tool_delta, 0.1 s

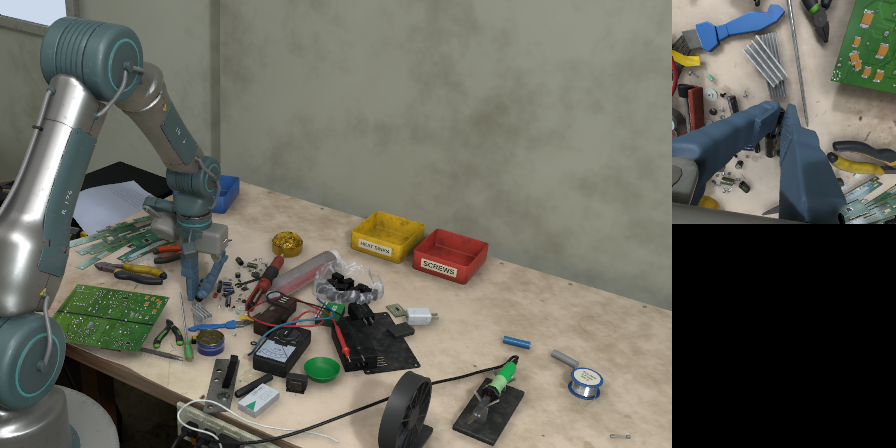R -220 833 1325, 0 100 0, -96 0 27, 7. Camera 1590, 3 45 89, 100 -6 0

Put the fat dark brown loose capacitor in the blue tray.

R499500501500500500515
